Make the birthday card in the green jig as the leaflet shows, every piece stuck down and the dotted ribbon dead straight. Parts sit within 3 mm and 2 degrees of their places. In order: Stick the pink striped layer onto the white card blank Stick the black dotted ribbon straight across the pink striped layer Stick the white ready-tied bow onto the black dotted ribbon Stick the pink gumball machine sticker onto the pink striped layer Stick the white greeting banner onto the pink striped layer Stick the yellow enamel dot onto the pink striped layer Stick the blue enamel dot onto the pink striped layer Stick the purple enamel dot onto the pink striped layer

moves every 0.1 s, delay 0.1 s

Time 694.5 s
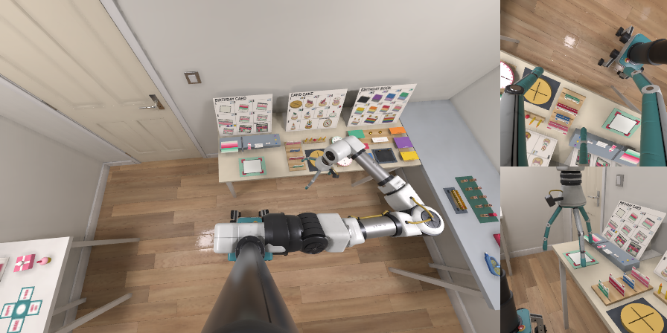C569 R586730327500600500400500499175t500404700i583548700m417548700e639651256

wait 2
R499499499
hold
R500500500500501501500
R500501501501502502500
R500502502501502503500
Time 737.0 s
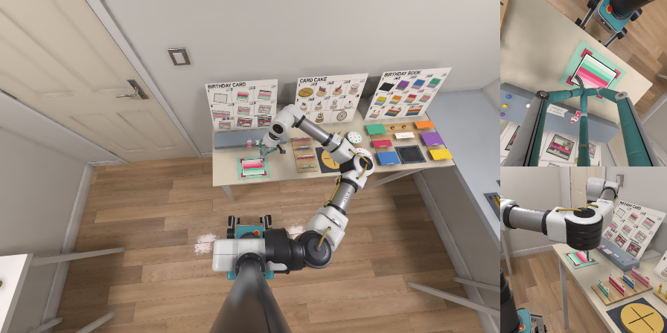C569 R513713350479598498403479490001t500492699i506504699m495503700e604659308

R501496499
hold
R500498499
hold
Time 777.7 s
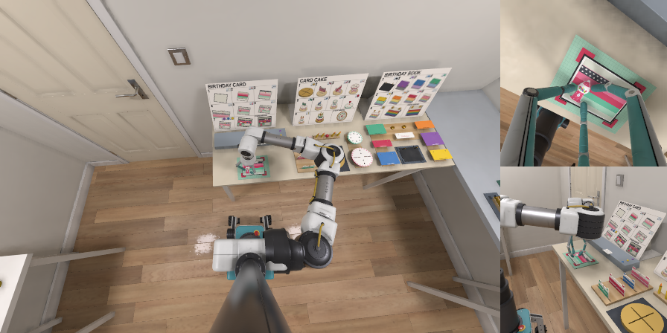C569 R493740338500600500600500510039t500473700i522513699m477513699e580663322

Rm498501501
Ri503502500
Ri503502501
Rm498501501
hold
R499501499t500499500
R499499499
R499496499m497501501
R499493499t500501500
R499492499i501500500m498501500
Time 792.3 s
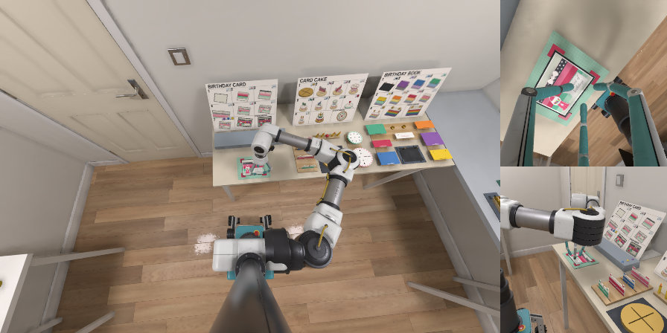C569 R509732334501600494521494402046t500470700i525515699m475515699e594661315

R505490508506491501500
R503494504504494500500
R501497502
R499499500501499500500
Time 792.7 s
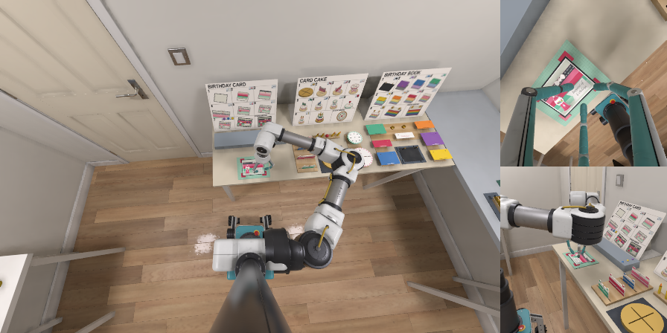C569 R511729336500600500529500404046t500470700i525515699m475515699e596660314

R499499499
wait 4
Rt500491502i509505503m491505503
Rt500475504i527516505m476514505
Rt500456503i537521503m456525503
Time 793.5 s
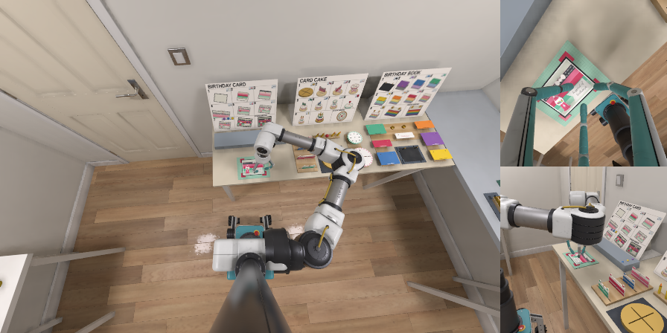C569 R511729336500600500529500404059t500464701i531518702m469518701e596660314

Rt500455499i537521499m456525498
Rt500462495i526515496m469518495
Ri518510496m485509496
Ri511506497
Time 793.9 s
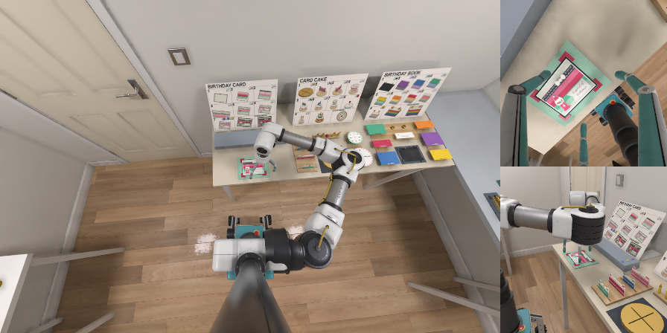C569 R511729336500600500529500404168t500408701i575543702m420546701e596660314

hold
Rt500503500i498499499m502499499
R500498501500498500500t500509500i492496500m507496500
R502497504500495500500t500512500i490494500m510494500
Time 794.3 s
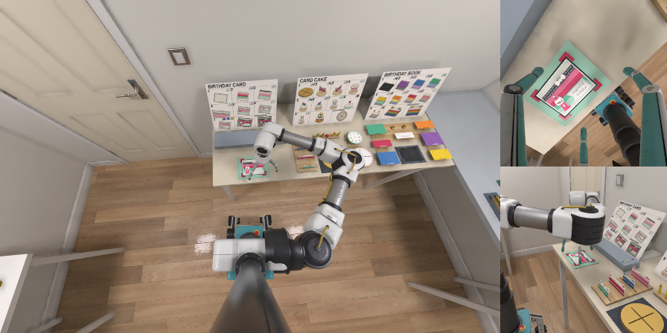C569 R511729336500600500529500404174t500406699i580546700m418547700e596660314

R505495509500491500500t500512500i490494500m510494500
R508494513500488500500t500512500i490494500m510494500
R510493517500486500500t500512500i490494500m510494500
R511492518500484500500t500512500i490494500m510494500e505492497
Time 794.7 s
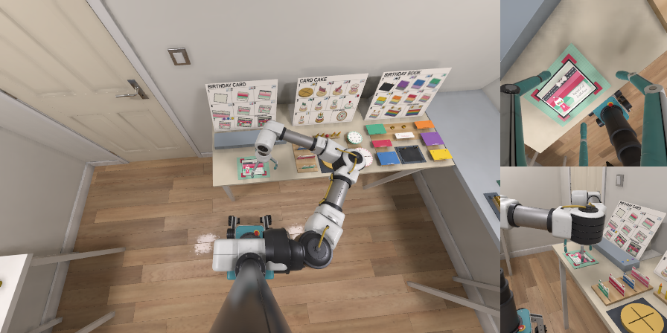C569 R513728339500600500538500408141t500424700i566538700m432539700e597659313

R511492519500483500500t500512500i490494500m510494500
R510492519501483500500t500512500i490494500m510494500
R510492518501483500500t500512500i490494500m510494500
R511492518501483500500t500512500i490494500m510494500
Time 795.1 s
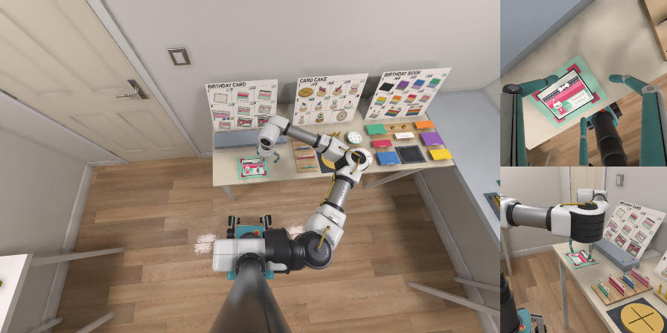C569 R516726346500600500554500416110t500440700i553530700m446531700e599656313

R511492519500484500500t500512500i490494500m510494500
R512493521500485499500t500512499i490494500m510494500
R514494525500488499500t500512488i489494492m510494497
R517496529500491500500t500512477i489494482m511494487
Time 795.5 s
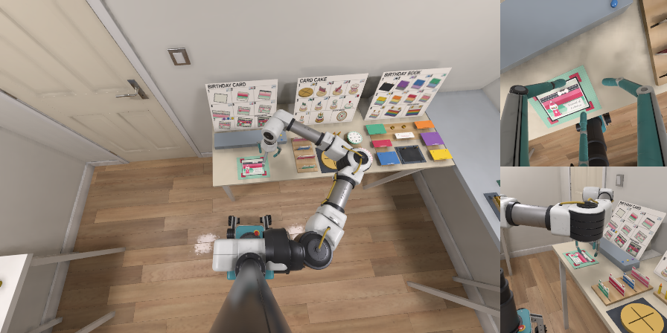C569 R520724352500600500568500427078t500456698i540522699m459524700e599655312

R520498533t500512472i490495472m510494478
R522499535501497500500t500511481i491495477m510495473
R523500538t500511492i492495488m509495482
R523500539t500509498i492495496m508495491
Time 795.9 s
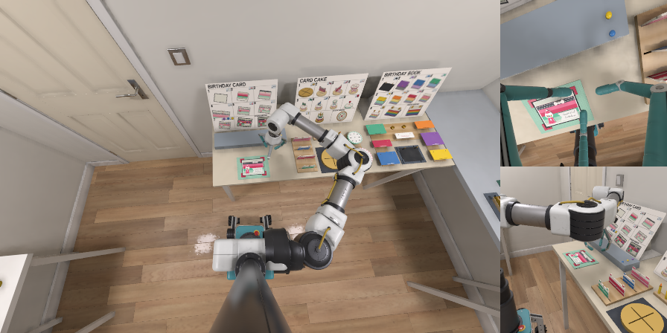C569 R527724363500600499573500432043t500473668i524514669m474515672e599655312

R523500540i495497499m507496498
R524501541t500504500i495497499
R524500541i496498500m505498500
R524500541t500505497i494497497m505497497
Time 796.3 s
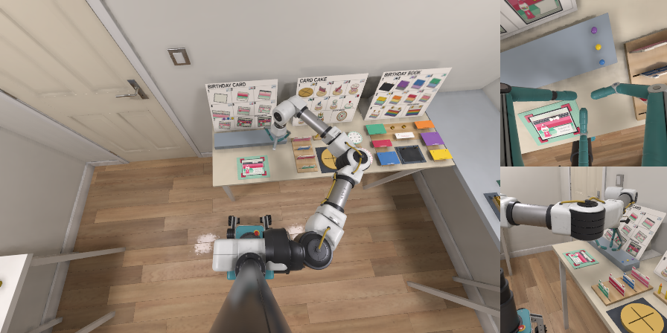C569 R535724376500600500573500432026t500482667i517510667m482510667e597655314

R523500540t500501500i499500500m501499500
R522501537t500499501m500500501
R518503531
R514504523
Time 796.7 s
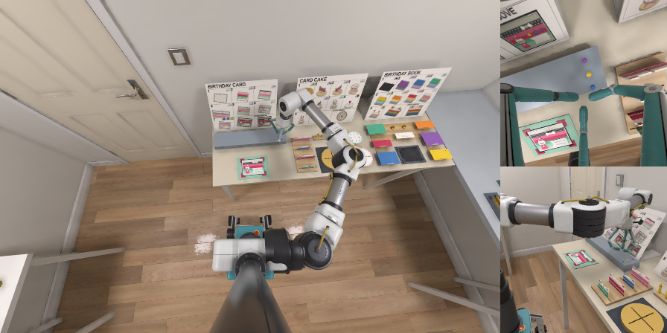C569 R542725389500600499573500432022t500483667i515509667m485509667e593655316

R508505513
R503504505
hold
hold
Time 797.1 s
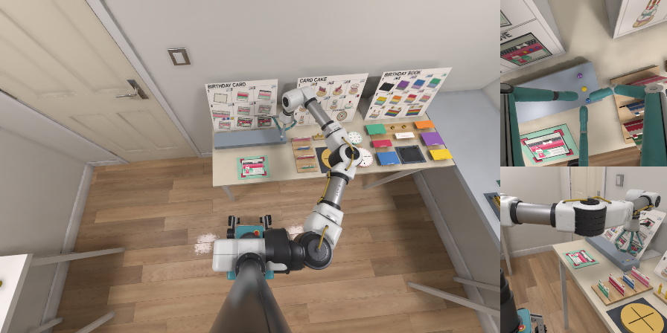C569 R545727393500600500573500432022t500482668i515509667m485509668e591655317

R499499499
hold
R499499499
hold
R499502499
R499506499
R500513499
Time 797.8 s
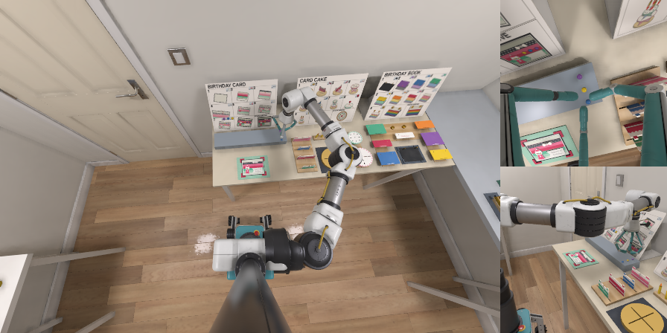C569 R545728394500600500573500432022t500482668i515509667m485509668e591656317

R500521500
R500525500
R500526499
R500522499
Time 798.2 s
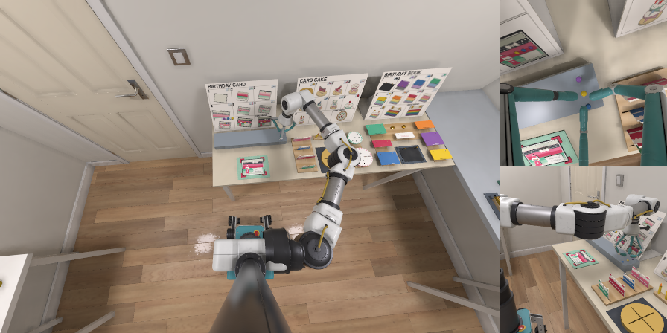C569 R545734394500600500573500432022t500482668i515509667m485509668e591659317

R499516499
R499510499
hold
hold
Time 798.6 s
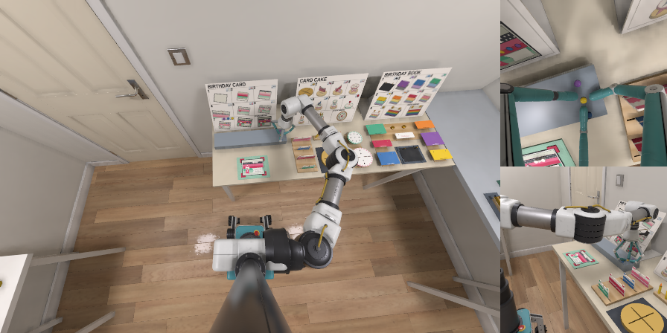C569 R545740394500600500573500432022t500483667i515509667m485509668e591661317

hold
Rt500504501i496498501m504497500
hold
Rt500504501i496497500m504497500
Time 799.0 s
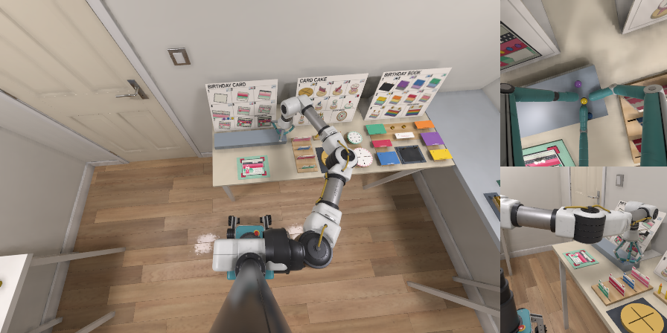C569 R545740394500600500573501432015t500487667i512507668m488507668e591661317

Rt500504501i496497500m505498500
Rt500504501i496497500m505498500
Rt500504501i495498500m500501500
R500500499t500505500i500500499m499501499
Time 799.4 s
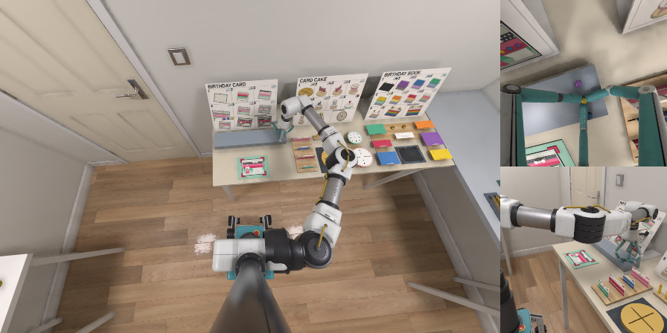C569 R545739394500600500573501432007t500491667i509505668m490506668e591661317

R500499499t500503498i495497497m506497497
R500496498i495497496m508496496
R500492498t500502498i494497497
R500488499m507497497
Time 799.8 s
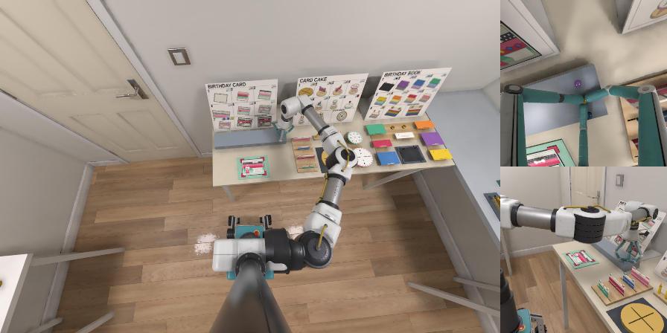C569 R545739394500600500573500432006t500493666i509504667m491505667e591661317

R499486499i493498497
R499487499t500503498i492497496m507496496
hold
Rt500505497i491497495m509496495
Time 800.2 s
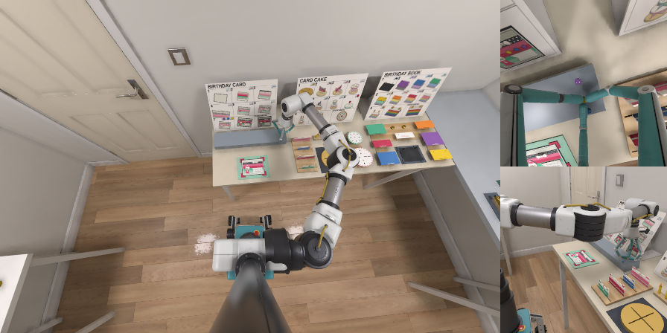C569 R545735394500600500573500432005t500493666i509504667m491504667e591659317

Ri490496495m510496495
Rt500506496i489496494m511495494
hold
R498498498t500507496i488495493m513494493
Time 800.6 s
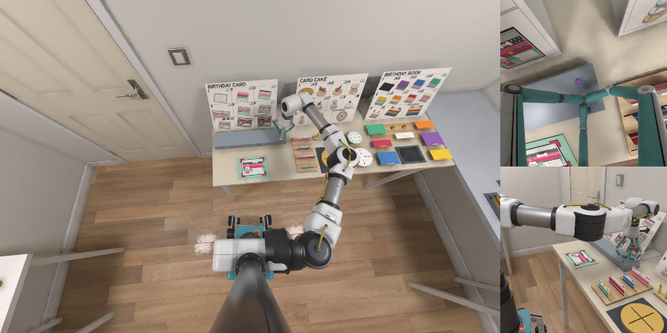C569 R545735394500600500573500432005t500493666i509505667m491505667e591659317

R493499492
R487499484t500508496i486494492m514494492
R475499471t500509495m515493491
R465499459i485493491
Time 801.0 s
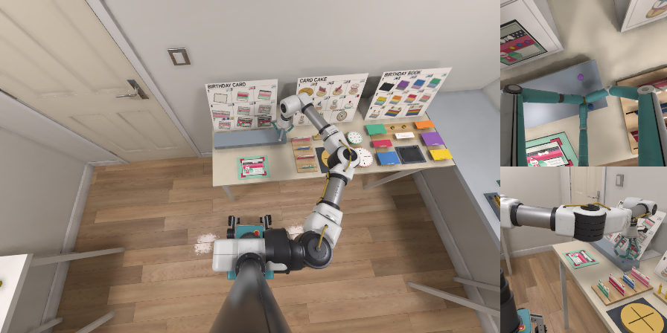C569 R542735390500600500573500432005t500493666i509505667m491505667e593659316

R455499449
R450499443e504501498
R448499441
R449499441
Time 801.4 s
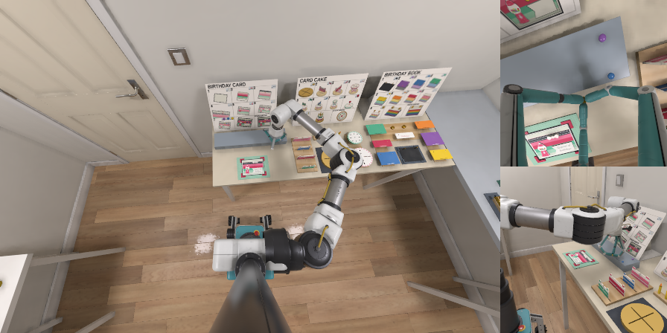C569 R527735374500600501573500432005t500493666i509505667m491505667e594659315

R450502443
R452506444
R452513445
R454518446
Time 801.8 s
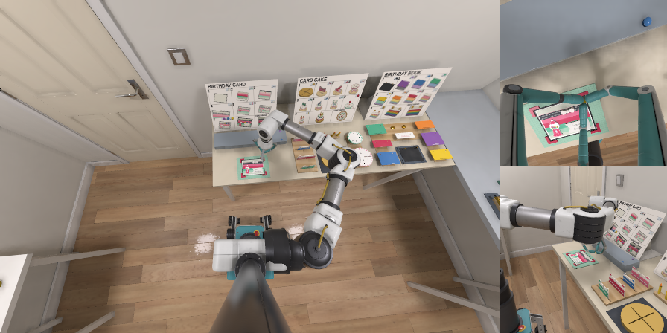C569 R512737356500600501573500432005t500493666i509505667m491505667e591661316

R461522455
R470522466
R482519479
R490514489
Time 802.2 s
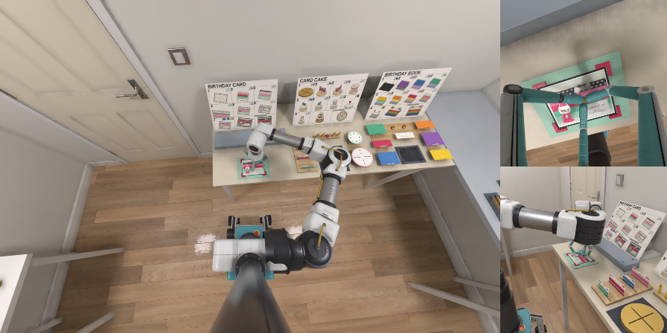C569 R501744344500600500573500432005t500493666i509505667m491505667e586666319

R496508495i485494491m516494491
hold
hold
hold
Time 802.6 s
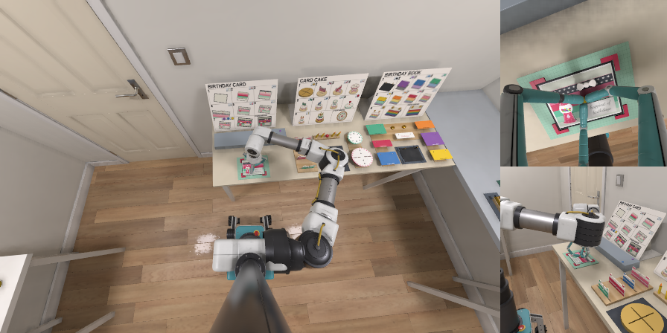C569 R501746343500600500573500432005t500493666i509505667m491505667e586667319

hold
R500501499
R499502499
R499504499
R499504499t500508496i484494490
R499504499
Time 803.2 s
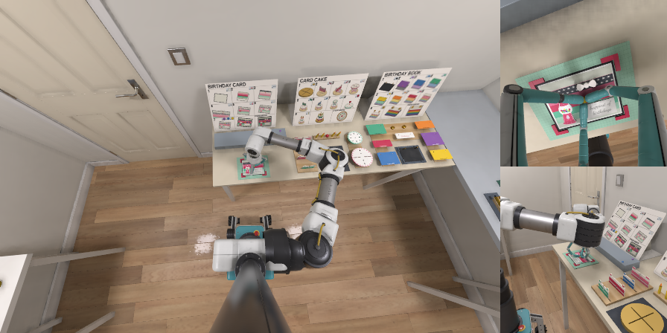C569 R501747343500600500573500432005t500493666i509505667m491505667e586668319

hold
R499503499
hold
hold
R499501499t500504498i492497496m508497496
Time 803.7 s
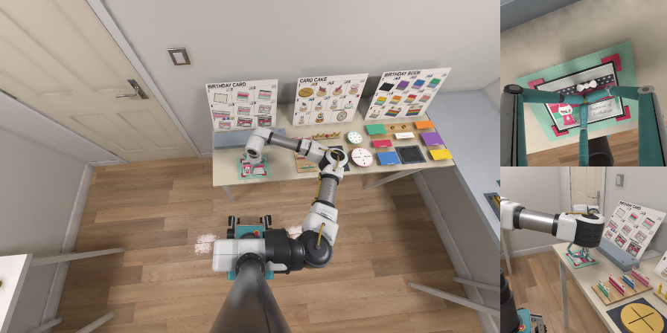C569 R501747343500600500573500432005t500493666i509505667m491505667e586668319

R499499500t500499500i499500500m501500500
Ri501500500m499500500
R499498500t500498500i501501500m498501500
Rt500497500i502501500
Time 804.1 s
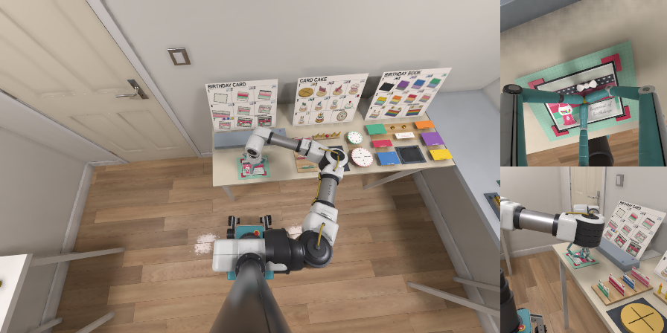C569 R501747343500600500573500432007t500492666i509505667m490506667e586668319

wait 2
Rt500498501
hold
Rt500498501
R500497499t500499501
R500495499
